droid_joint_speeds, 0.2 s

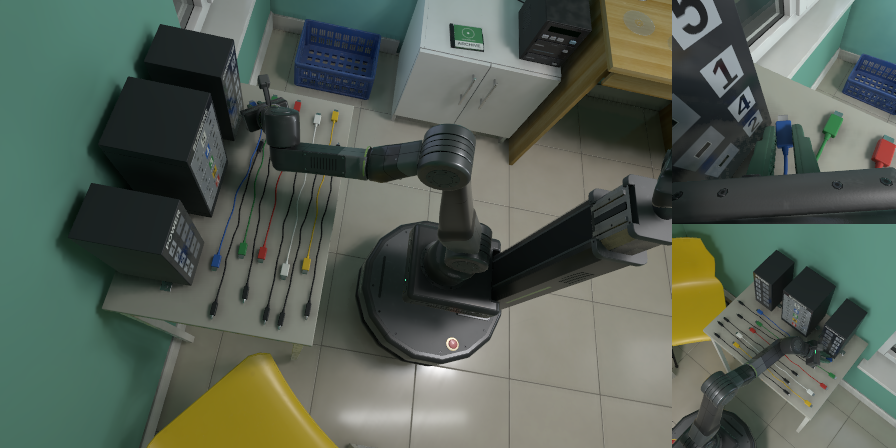R joints 4 35 73 -52 47 76, 710 -219 833, 46 -61 -64, -79 -61 0, 17. Torso joints 127. Base. Camera 486 435 1754, -4 -37 -93, -98 -17 11

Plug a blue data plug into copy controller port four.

[0.06, -0.32, 0.28, 0.30, -0.51, -0.73, 1.00, 0.000, 0.000, 0.000, 0.00]
